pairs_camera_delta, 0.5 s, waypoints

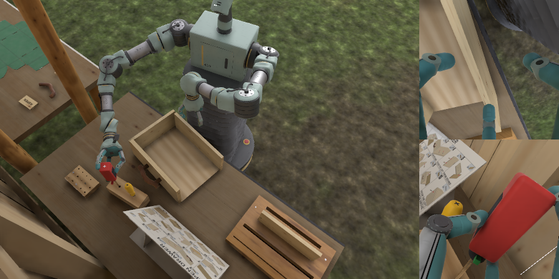R -406 133 1258, 25 83 -50, -97 20 -15, 83, tips 0 -9 144, 64 44 147, -50 36 151. L -72 -114 1440, 2 52 85, 53 -73 43, 90, tips 0 53 146, 46 -27 146, -46 -27 147. Base. Camera 2141, 2 -52 -86

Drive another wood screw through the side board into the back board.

R: position x=-93 y=-19 z=-16 rotation rx=-6.1 ry=+9.8 rz=+17.2 grip=-15 thumb thumb_x=+0 thumb_y=+32 thumb_z=-26 index index_x=-27 index_y=-28 index_z=+5 middle middle_x=+22 middle_y=-26 middle_z=-1 | L: position x=+0 y=+0 z=+0 grip=+1 thumb thumb_x=+0 thumb_y=+0 thumb_z=+0 index index_x=+1 index_y=+0 index_z=+0 middle middle_x=+0 middle_y=+0 middle_z=+0 | base forward=+0 left=+0 turn_left=+0.0
